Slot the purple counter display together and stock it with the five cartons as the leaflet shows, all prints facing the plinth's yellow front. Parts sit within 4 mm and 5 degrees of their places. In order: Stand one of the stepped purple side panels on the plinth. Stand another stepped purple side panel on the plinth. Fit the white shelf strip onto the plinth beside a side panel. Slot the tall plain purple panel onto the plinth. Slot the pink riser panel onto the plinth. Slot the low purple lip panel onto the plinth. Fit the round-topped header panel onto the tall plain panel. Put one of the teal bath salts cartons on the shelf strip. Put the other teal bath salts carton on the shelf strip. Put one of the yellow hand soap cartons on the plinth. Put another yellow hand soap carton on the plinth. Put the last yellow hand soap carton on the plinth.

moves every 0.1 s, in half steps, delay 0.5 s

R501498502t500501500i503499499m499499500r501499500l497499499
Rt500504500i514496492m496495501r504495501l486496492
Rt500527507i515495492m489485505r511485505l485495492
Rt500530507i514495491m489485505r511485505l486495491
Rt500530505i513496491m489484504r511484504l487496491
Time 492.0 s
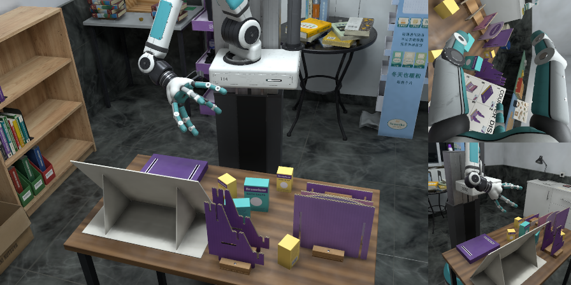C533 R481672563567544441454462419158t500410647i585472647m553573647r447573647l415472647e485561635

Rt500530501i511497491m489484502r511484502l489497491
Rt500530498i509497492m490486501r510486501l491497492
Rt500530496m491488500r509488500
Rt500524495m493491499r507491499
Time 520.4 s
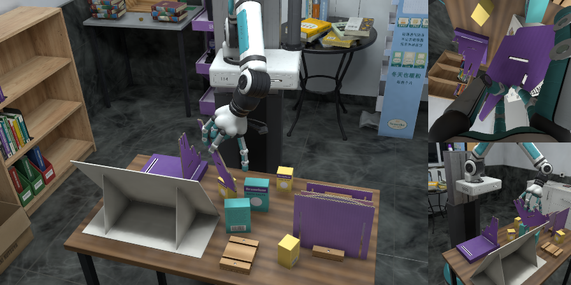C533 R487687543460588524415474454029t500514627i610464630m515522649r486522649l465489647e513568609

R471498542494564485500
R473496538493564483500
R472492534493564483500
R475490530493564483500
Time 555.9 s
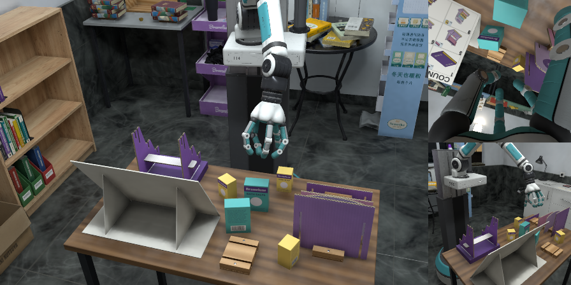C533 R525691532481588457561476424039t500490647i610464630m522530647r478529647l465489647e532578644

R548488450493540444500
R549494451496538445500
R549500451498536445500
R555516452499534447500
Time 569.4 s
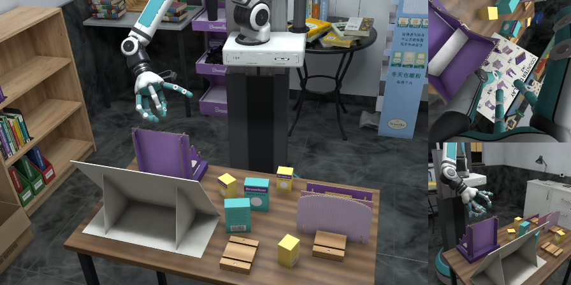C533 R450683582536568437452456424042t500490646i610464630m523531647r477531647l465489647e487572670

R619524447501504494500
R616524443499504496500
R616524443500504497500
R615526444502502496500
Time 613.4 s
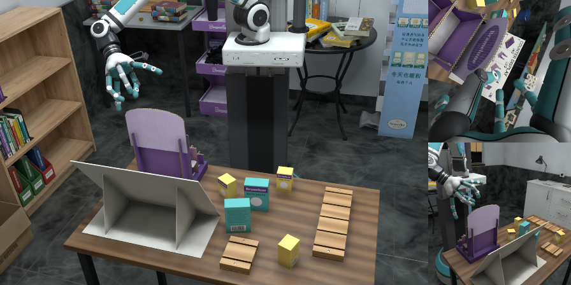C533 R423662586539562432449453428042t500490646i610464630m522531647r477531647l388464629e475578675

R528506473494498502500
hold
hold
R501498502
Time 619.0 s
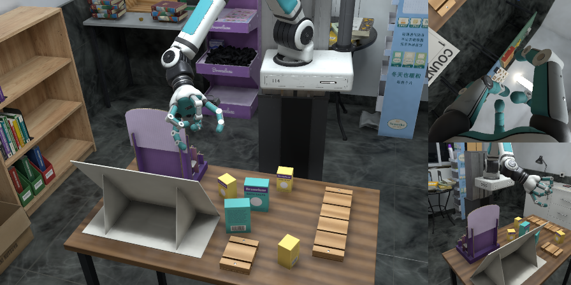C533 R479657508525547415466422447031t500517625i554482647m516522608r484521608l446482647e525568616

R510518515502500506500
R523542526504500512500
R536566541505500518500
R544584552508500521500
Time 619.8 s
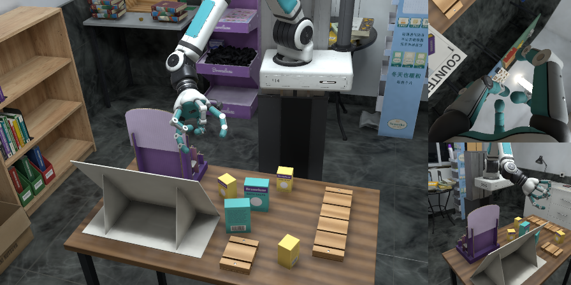C533 R482664511522550416471421445031t500517625i555482647m516522608r484521608l446483647e526567616

R547602553518500522500
R546602541519500521500
R537604515519500516500
R526598489515500511500
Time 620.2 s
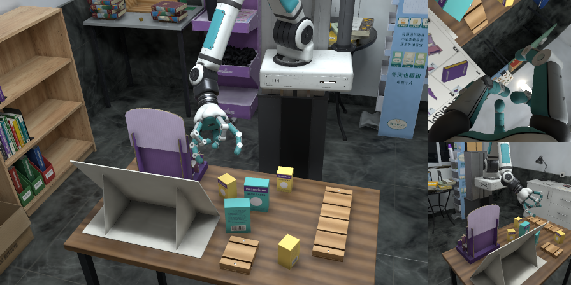C533 R493688524510560421486422439031t500517625i555482647m516522608r484521608l446483647e528567615

R512574472509500506500
R504546471
R500520483
hold
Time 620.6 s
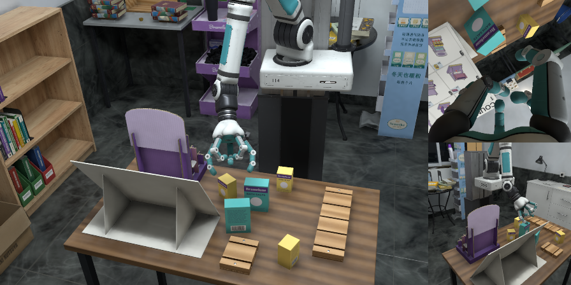C533 R501707532502570429496429430031t500517625i555482647m516522608r484521608l446483647e527570610

hold
hold
hold
hold
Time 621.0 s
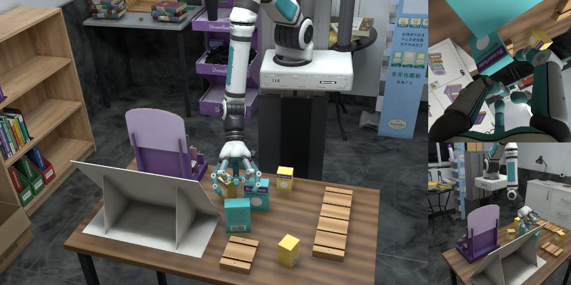C533 R503722526499574433499433426031t500517625i555482647m516522608r484521608l446483647e524580597

hold
R498498501
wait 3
R499504498500498500500
R499512491
R499522481
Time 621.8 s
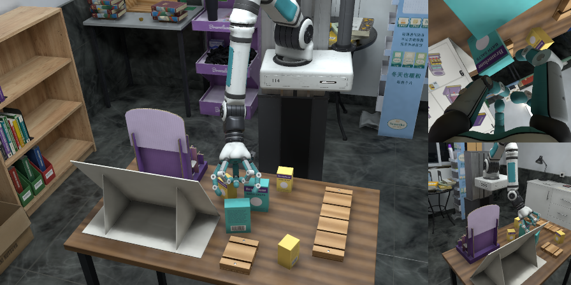C533 R503722526499574432499432426031t500517625i555482647m516522608r484521608l446483647e524580597

R500528476
R502524479
R501514487
R499506496500500500500
R500500500
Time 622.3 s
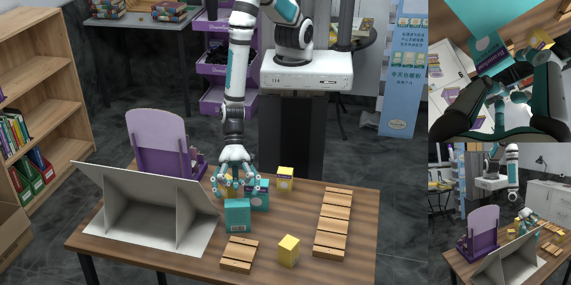C533 R503724525500574433500433426031t500517625i555482647m516522608r484521608l446483647e523582596

hold
hold
Ri490503500l510503500
Ri492503503l508502503
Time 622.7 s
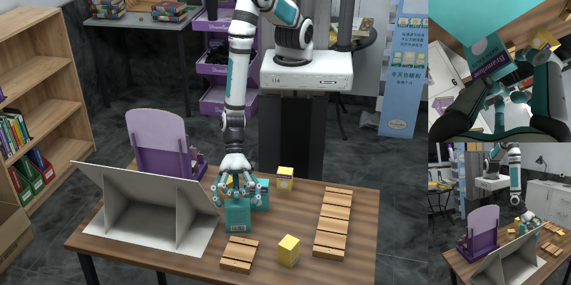C533 R503729521500574433500433426031t500517625i555482647m516522608r484521608l446483647e523586591

Rl507502503
Ri483506497l517505497
Ri483506496l517506496
Ri483505496l517506496
Ri483503496l517504496
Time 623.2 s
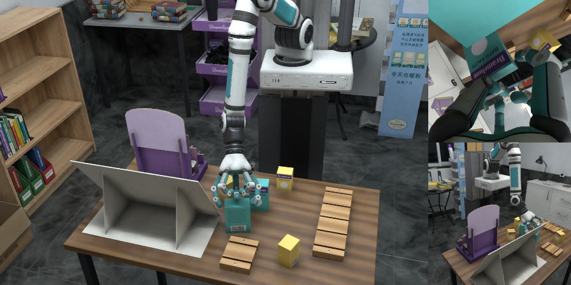C533 R503729520500574433500433426031t500517625i549484647m516522608r484521608l451484647e523587591

Ri482502496
Rl517502496
Ri482503496
hold
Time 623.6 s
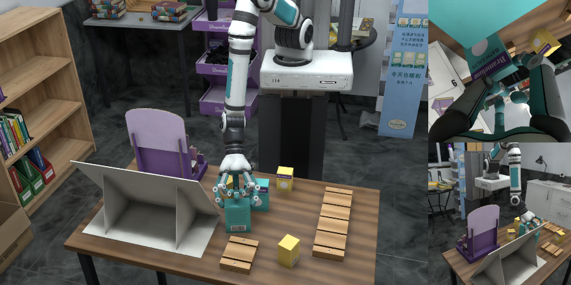C533 R503729520500574433500433426031t500517625i545487648m516522608r484521608l455487648e523587591

hold
R500474503
R501446504
R506414515499506496500
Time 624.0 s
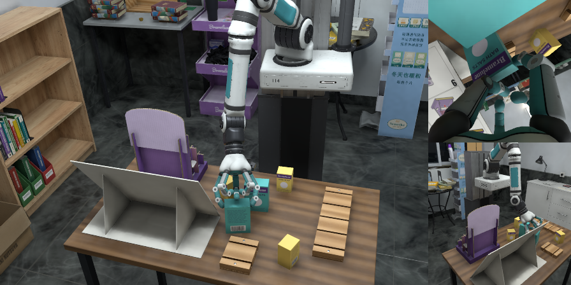C533 R503729520500574433500433426031t500517625i545487648m516522608r484521608l455488648e522587591

R513392530500510493500
R510382549499510491500
R501384568497508492500
R485396584
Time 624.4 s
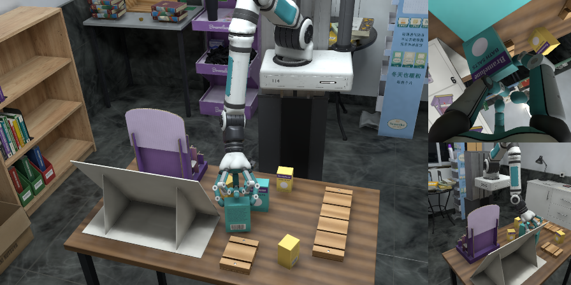C533 R503724521500574433500433426031t500517625i545487648m516522608r484521608l455487648e524583594

R471406591500502500500
R463416597501500504500
R457422599502498506500
R454428598505498504500
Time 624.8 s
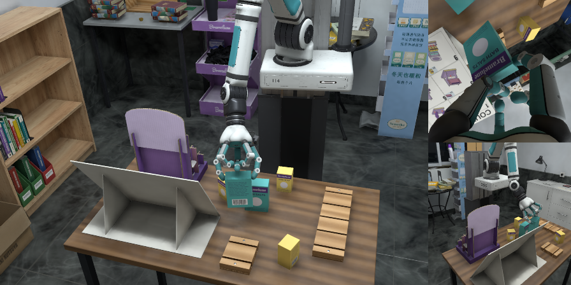C533 R505704528499573432492432427031t500517625i545487648m516522608r484521608l455487648e532570606

R449432599507500503500
R443438600508504501500
R434444602510508500500
R426454603510508498500
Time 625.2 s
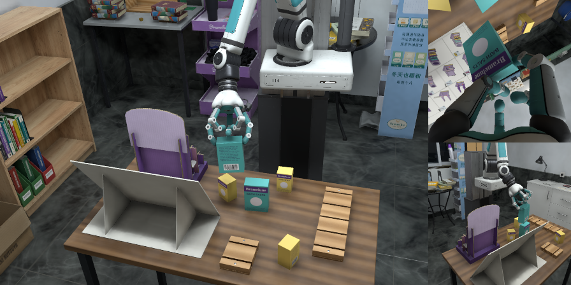C533 R497682550497573432492432427031t500517625i545487648m516522608r484521608l455487648e545556634

R417466602508510497500
R410484599505512497500
R407502597502512499500
R403522592500514503500
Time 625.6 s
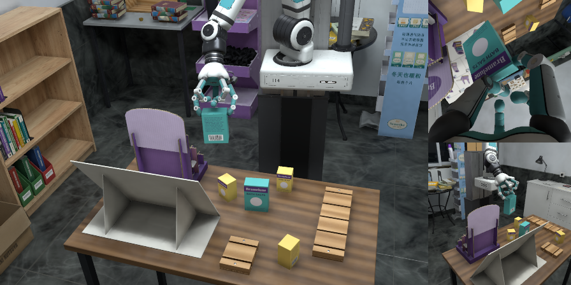C533 R485669571494576436491435424031t500517625i545487648m516522608r484521608l455487648e556553646

R403540585498516504500
R402554576496514505500
R404562565495512506500
R412574542493510505500
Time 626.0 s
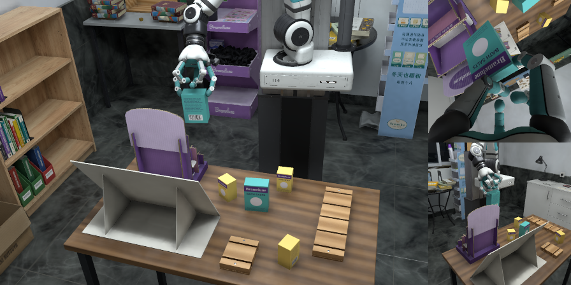C533 R470665590492578438485438423031t500517625i545487648m516522608r484521608l455487648e554553647

R425578515492508503500
R453566492
R478546479500504503500
R496522483
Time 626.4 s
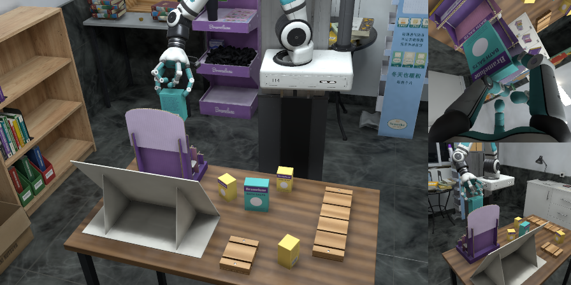C533 R446676608483576437479435427031t500517625i545487648m516522608r484521608l455487648e531558648

hold
R503498500500500500500
hold
R500498497
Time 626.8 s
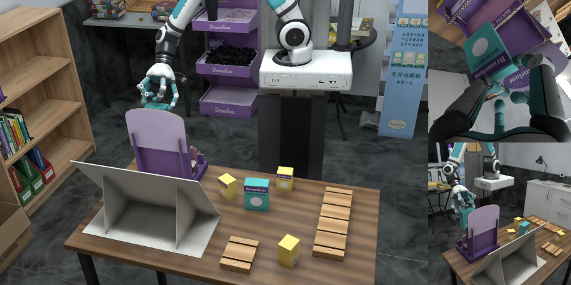C533 R435689608480573435477432430031t500517625i545487648m516522608r484521608l455487648e515566649

R499500488504500499500
R498502480508500497500
R493504466506500498500
R488504455
